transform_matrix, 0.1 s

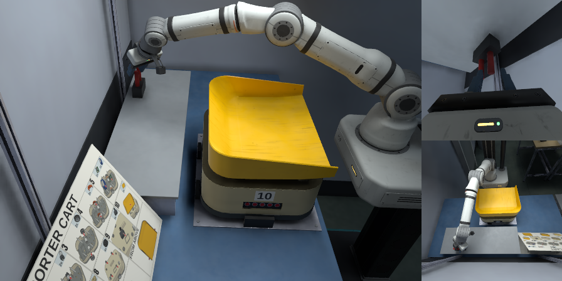R 877 -232 187, 42 -41 -81, 70 71 0, 38. Base. Camera 634 857 769, -3 -78 -63, -100 -1 6
matrix: -0.574 0.702 0.421 0.877 0.568 0.712 -0.413 -0.232 -0.590 0.002 -0.808 0.187; gripper: 0.038
base: 0.000 0.000 0.000

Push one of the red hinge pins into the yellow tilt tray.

matrix: -0.573 0.702 0.422 0.877 0.568 0.712 -0.413 -0.232 -0.590 0.003 -0.807 0.173
